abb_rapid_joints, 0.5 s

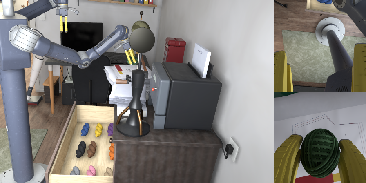R joints 61 -14 22 79 85 136 142, 767 -311 636, 33 -29 -90, -66 -75 0, 67. L joints 112 17 -75 119 -101 120 -137, 366 6 818, 0 0 -100, -39 -92 0, 110. Camera -368 -1643 1133, 62 68 -39, 76 -64 9
T_ROB_R: MoveAbsJ [61.2,-14.0,22.4,79.5,85.4,135.9,141.7], vmax, fine, tool0;
T_ROB_R: g_MoveTo 67.3;
T_ROB_L: MoveAbsJ [112.4,17.1,-74.7,119.1,-101.5,120.4,-137.4], vmax, fine, tool0;
T_ROB_L: g_MoveTo 110.1;

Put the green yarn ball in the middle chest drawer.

T_ROB_R: MoveAbsJ [52.1,-16.5,21.8,100.5,74.5,133.9,134.0], vmax, fine, tool0;
T_ROB_R: g_MoveTo 65.8;
